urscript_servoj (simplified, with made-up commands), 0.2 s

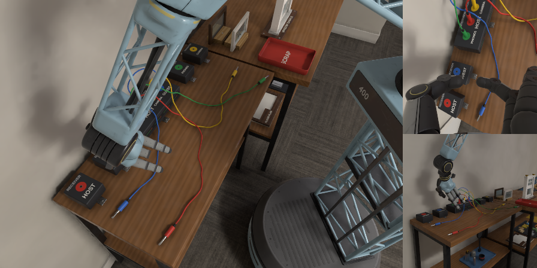R joints 4 54 3 97 -61 41 -103, 762 -177 145, 5 -54 -84, -87 39 -30, 26, tips 0 -26 158, 30 122 159, 0 23 160, -30 119 162. Torso joints 687. Base. Camera 641 334 856, -12 -58 -81, -98 21 0
servoj([0.0757, 0.9492, 0.0471, 1.6978, -1.0572, 0.7069, -1.7922])
rq_move(212)
set_thumb([0.000, -0.026, 0.158])
set_index([0.030, 0.122, 0.159])
set_middle([0.000, 0.023, 0.160])
set_ring([-0.030, 0.119, 0.162])
set_torso([0.687])
set_base([0.000, 0.000, 0.0000])

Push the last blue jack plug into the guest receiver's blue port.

servoj([0.1660, 0.9200, 0.1244, 1.7370, -0.9912, 0.5342, -1.7644])
set_index([0.030, 0.125, 0.157])
set_ring([-0.030, 0.124, 0.158])
set_base([0.000, 0.000, 0.0003])
